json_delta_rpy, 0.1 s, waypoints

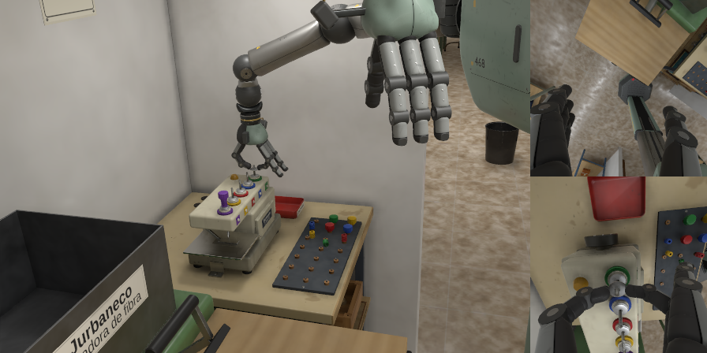R 506 -639 206, 0 0 -100, -88 48 0, 19, tips 0 -21 128, 23 88 141, 0 16 131, -23 88 141. L 442 300 624, 0 0 -100, 0 -100 0, 126, tips 0 76 145, 23 -74 147, 0 -74 147, -23 -74 147. Base. Camera 678 895 803, -12 -92 -37, -99 16 -7

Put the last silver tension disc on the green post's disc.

{"right": {"position": {"x": -0.1, "y": -0.1, "z": -9.9}, "grip": 0.02, "thumb": {"thumb_x": 0.0, "thumb_y": 2.9, "thumb_z": -1.1}, "index": {"index_x": 0.0, "index_y": 4.3, "index_z": -3.1}, "middle": {"middle_x": 0.0, "middle_y": -5.2, "middle_z": -2.8}, "ring": {"ring_x": 0.0, "ring_y": 5.1, "ring_z": -4.1}}, "left": {"position": {"x": 0.0, "y": 0.2, "z": -0.1}}, "base": {"forward": 0.2, "left": 0.4, "turn_left": 0.0}}
